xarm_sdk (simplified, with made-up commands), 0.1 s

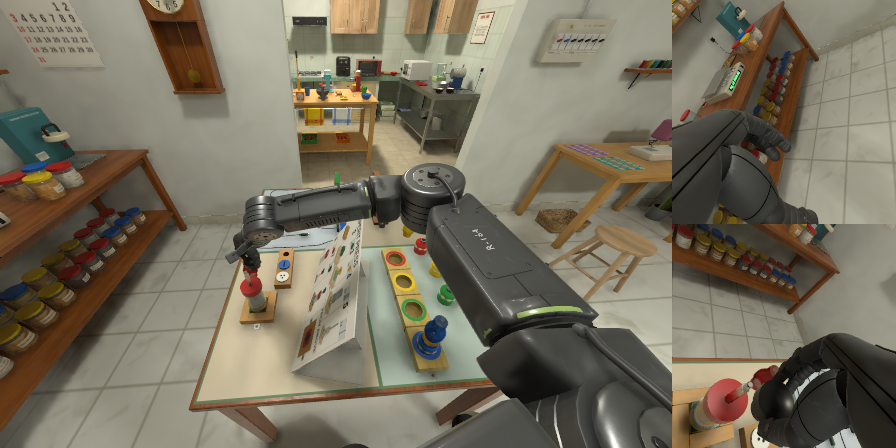R 559 41 245, 0 -1 -100, 87 49 -1, 30, tips 13 17 104, 20 60 105, 5 59 105, -9 36 47, -18 35 43. L 366 482 317, 0 0 -100, -91 -41 0, 56, tips 13 -5 105, 20 -73 105, 5 -74 105, -8 -34 55, -18 -33 50. Base. Camera 133 -27 682, 72 -27 -65, -35 -94 0
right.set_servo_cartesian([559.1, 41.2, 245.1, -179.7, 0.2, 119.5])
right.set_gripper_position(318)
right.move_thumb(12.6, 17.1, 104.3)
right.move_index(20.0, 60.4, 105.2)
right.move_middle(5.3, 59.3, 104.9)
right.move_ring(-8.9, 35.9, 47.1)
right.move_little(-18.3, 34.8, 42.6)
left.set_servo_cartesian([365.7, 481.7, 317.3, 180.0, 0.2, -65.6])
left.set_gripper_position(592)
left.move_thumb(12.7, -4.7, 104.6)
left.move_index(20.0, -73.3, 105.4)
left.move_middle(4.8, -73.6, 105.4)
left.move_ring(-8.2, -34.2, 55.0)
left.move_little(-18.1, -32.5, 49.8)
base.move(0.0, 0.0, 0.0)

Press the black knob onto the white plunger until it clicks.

right.set_servo_cartesian([573.4, 70.7, 231.3, -180.3, 0.3, 119.5])
right.set_gripper_position(162)
right.move_thumb(15.6, 45.0, 94.8)
right.move_index(18.1, 45.7, 101.1)
right.move_middle(4.7, 46.7, 100.0)
right.move_ring(-8.6, 35.7, 46.9)
right.move_little(-18.0, 34.8, 42.6)
left.set_servo_cartesian([365.5, 481.3, 317.4, 180.0, 0.2, -65.6])
left.set_gripper_position(595)
left.move_thumb(13.0, -4.1, 104.6)
left.move_index(20.0, -73.9, 105.4)
left.move_middle(4.8, -73.5, 105.4)
left.move_ring(-8.3, -34.2, 54.5)
left.move_little(-17.9, -32.5, 50.0)
base.move(-0.1, 0.0, 0.0)
